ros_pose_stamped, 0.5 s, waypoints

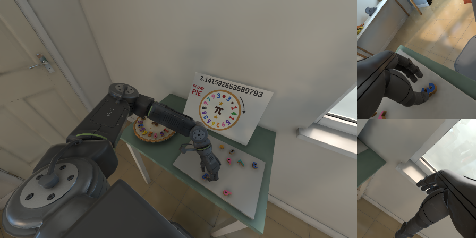R 522 -319 328, 0 0 -100, 100 0 0, 81, tips 13 -10 103, 18 89 104, 3 90 105, -11 90 102, -24 88 86. L 372 72 49, 0 0 -100, 34 94 0, 27, tips 12 -20 105, 20 -60 106, 5 -59 105, -8 -34 56, -18 -33 50. Base. Camera 122 45 586, 59 41 -69, 57 -82 0
right_pose: {position: {x: 0.5219, y: -0.3190, z: 0.3275}, orientation: {x: -0.707, y: -0.707, z: 0.001, w: 0.001}}
right_gripper: {position: 0.0806}
right_thumb: {thumb_x: 0.0125, thumb_y: -0.0104, thumb_z: 0.1033}
right_index: {index_x: 0.0177, index_y: 0.0890, index_z: 0.1043}
right_middle: {middle_x: 0.0033, middle_y: 0.0896, middle_z: 0.1053}
right_ring: {ring_x: -0.0105, ring_y: 0.0899, ring_z: 0.1022}
right_little: {little_x: -0.0237, little_y: 0.0878, little_z: 0.0858}
left_pose: {position: {x: 0.3717, y: 0.0724, z: 0.0493}, orientation: {x: 0.172, y: 0.985, z: 0.001, w: 0.001}}
left_gripper: {position: 0.0268}
left_thumb: {thumb_x: 0.0124, thumb_y: -0.0199, thumb_z: 0.1049}
left_index: {index_x: 0.0202, index_y: -0.0596, index_z: 0.1058}
left_middle: {middle_x: 0.0052, middle_y: -0.0591, middle_z: 0.1055}
left_ring: {ring_x: -0.0079, ring_y: -0.0339, ring_z: 0.0557}
left_little: {little_x: -0.0180, little_y: -0.0326, little_z: 0.0497}
base: {forward: 0.0000, left: 0.0000, turn_left: 0.000}

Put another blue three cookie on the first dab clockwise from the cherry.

right_pose: {position: {x: 0.5215, y: -0.3185, z: 0.3278}, orientation: {x: -0.707, y: -0.707, z: 0.001, w: 0.001}}
left_pose: {position: {x: 0.3711, y: 0.0720, z: 0.0463}, orientation: {x: 0.175, y: 0.985, z: -0.002, w: 0.002}}
left_gripper: {position: 0.0273}
left_thumb: {thumb_x: 0.0122, thumb_y: -0.0200, thumb_z: 0.1049}
left_index: {index_x: 0.0202, index_y: -0.0603, index_z: 0.1058}
left_middle: {middle_x: 0.0052, middle_y: -0.0591, middle_z: 0.1054}
left_ring: {ring_x: -0.0079, ring_y: -0.0339, ring_z: 0.0558}
left_little: {little_x: -0.0179, little_y: -0.0326, little_z: 0.0498}
base: {forward: -0.0001, left: 0.0001, turn_left: 0.000}
